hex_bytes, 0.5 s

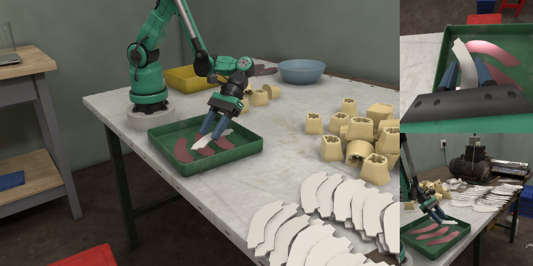R 3 328 694, -53 70 -48, -67 0 74, 31. Camera 384, -3 43 90, 100 6 0

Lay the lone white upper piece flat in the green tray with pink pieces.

7428008B8800800800A49
